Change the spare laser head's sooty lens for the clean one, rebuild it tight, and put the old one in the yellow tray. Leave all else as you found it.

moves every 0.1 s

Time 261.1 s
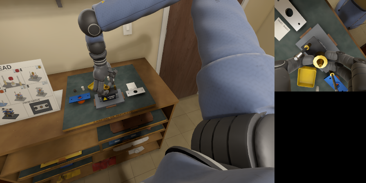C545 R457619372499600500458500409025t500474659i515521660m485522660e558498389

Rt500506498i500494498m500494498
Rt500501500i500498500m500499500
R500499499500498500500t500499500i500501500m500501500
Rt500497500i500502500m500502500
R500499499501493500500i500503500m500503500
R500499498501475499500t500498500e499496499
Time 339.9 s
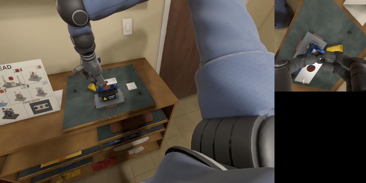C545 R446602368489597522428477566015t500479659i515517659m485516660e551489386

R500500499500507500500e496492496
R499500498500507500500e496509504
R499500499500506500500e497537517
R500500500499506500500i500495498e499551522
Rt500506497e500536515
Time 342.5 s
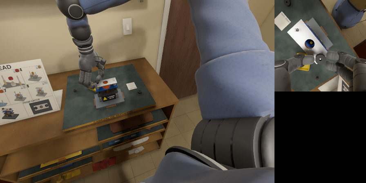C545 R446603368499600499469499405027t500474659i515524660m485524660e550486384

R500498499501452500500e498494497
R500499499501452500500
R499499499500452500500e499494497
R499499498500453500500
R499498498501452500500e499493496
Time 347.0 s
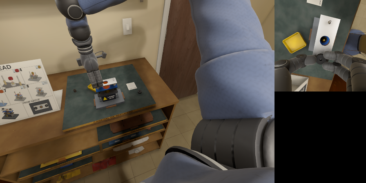C545 R446603368499600500547500412015t500479658i515517659m485516659e549484383

R500499498500548500500e502509505
R500499498500548500500
R500499498500548500500e501508504
R500499498500548500500
R500499497500548500500
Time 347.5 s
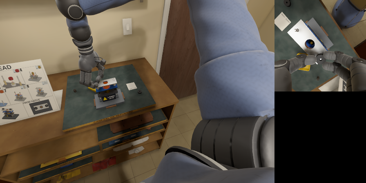C545 R446603368499600500452500412015t500479658i515517659m485516659e549488385

R500499497500548500500e502508504
R500499497500548500500
R500499497500548500500e501508503
R499499498500548500500
R499499497500548500500e501509504
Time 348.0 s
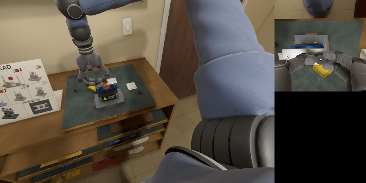C545 R446603368499600500401499484015t500479658i515517659m485516659e550491387

R499499497500548500500
R499499498500547500500e502508504
R499499498500548500500
R499499498500548500500e503508504
R499499498500535500500
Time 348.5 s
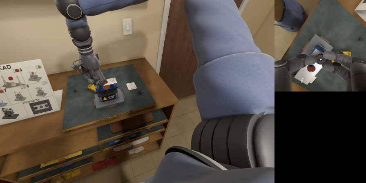C545 R446603368499600500426500568015t500479658i515517659m485516659e550495389

R499499498500516500500
hold
hold
Rt500504498i500497499m500497498e502496498
R499499498500498500500t500501500i500499500m500499500e501491496
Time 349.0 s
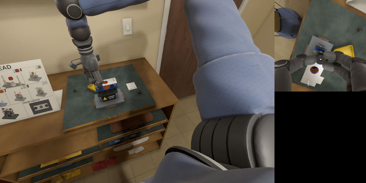C545 R446603368499600500437500578015t500479658i515517659m485516659e550495388

Rt500499500i500501500m500501500e501490496
R499499498501494500500t500498500i500502500m500502500e501491496
R500499499501478500500t500496500i500503500m500503500
R500499499500461500500t500496500i500504500m500504500e501495498
R500499499500453500500m500504500
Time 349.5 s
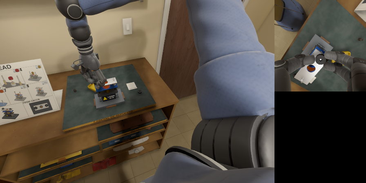C545 R446603368499600500415499553023t500475658i515520660m485520660e549489386

R500498499500452500500t500499500e501494497
R500498499500452500500i500502500m500502500
R499498499501453500500i500502500m500502500e500494497
R500499499501452500500t500501500
R500499498500451500500e500494497
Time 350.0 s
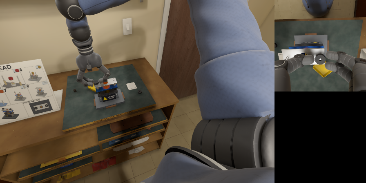C545 R446603368499600500406499467027t500474658i515523660m485524660e549486384

R500499499500452500500
R499498499500453500500e500494497
R499499498500452500500
R499499498501452500500e499494497
R500499499501454500500
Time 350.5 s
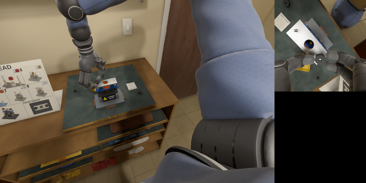C545 R446603368499600500467500405027t500475658i515524660m485524660e548482382

R499498499500455500500e501502501
R499498499500454500500
R499499499500453500500
R499498498501453500500e498495497
R499499497501453500500
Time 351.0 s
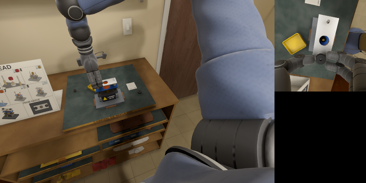C545 R446603368499600500552500414027t500475658i515524660m485524660e548480381

R500499498500452500500e499493496
R500499499500451500500
R500498498500452500500e499493495
R500499498500453500500
R499498498500453500500e499493496
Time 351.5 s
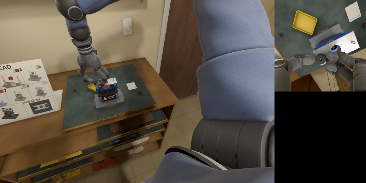C545 R446603368499600500599501488027t500475658i515524660m485524660e547475378

R500498498501452500500
R500499498501452500500e499492495
R500499498500452500500
R500499498500452500500e499493495
R500498498500452500500
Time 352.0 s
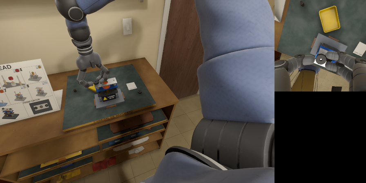C545 R446603368499600500571500570027t500475658i515524660m485524660e545470375

R500498498500452500500
R500499498500452500500e498493495
R500499499500452500500
R501498499500452500500e498492494
R500499498500464500500
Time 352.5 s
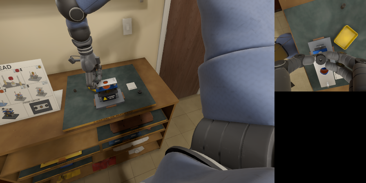C545 R446603368499600500489500599027t500475658i515524660m485524660e544465371

R500499498500484500500
hold
hold
Rt500501500
Rt500505500i500495500m500496500
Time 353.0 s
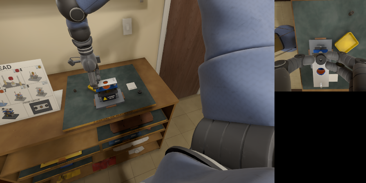C545 R446603367499600500475500597026t500475658i515524660m485524660e544465371

R500499499501501500500
R500499499501502500500t500504500m500496500
R500498499500505500500t500498500i500495500m500496500
R499499499500521500500i500495500m500500501e505514511
R499499499500538500500t500499500i500501500
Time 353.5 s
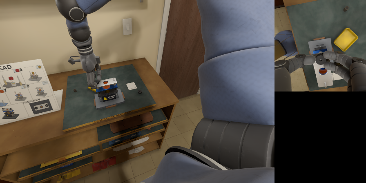C545 R446603368499600500497500600019t500476659i515517660m485520660e544467373

R500499499500546500500t500503499i500500499m500498499
R500499498500548500500t500506498i500498499m500496498e504511508
R499499498500548500500t500507496i500495497m500495497
R500499499500549500500t500506497e503510507
R500499499500548500500t500506497i500494497m500495498
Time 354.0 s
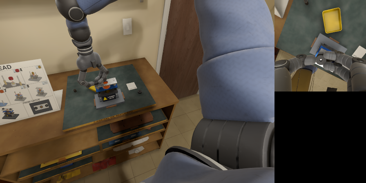C545 R446603368499600500577501564017t500479658i515517659m485518659e546473377

R500498499500548500500t500506498i500494498
R500498498500548500500e503510506
R500498498500548500500
R500498498500548500500e502509505
R500499498500548500500
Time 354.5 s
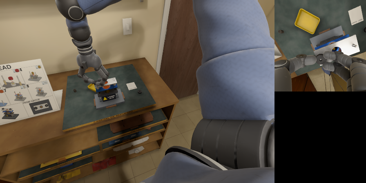C545 R446603368499600500598501479016t500479658i515517660m485517659e548477379

R500499498500548500500
R500499498500548500500e502510506
R500499498500548500500
R500498498500548500500e500508504
R500499498500547500500
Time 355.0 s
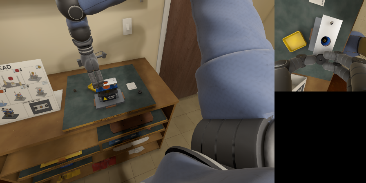C545 R446603368499600500544501410016t500478658i515517660m485517659e549482382

R500499498500548500500
R500499498500548500500e501509505
R500499498500548500500
R500498498500547500500e501508504
R500499498500547500500
